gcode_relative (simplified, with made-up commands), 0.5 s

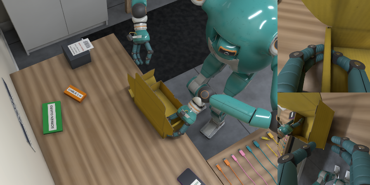R 501 -193 127, 41 62 -66, 23 -78 -58, 33, tips 0 -26 145, 12 25 147, -12 25 147. L 626 129 28, 77 -5 -63, -8 -100 -1, 4, tips 0 16 144, 12 -6 145, -12 -6 146. Base. Camera 1104 431 1199, -37 -40 -84, -75 66 2

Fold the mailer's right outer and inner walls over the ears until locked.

T1 G91 G1 X35.3 Y12.5 Z-46.6 A0.0 B0.0 C0.0 S33.3
T2 G91 G1 X0.0 Y-0.2 Z-2.6 A0.0 B0.0 C0.0 S0.0
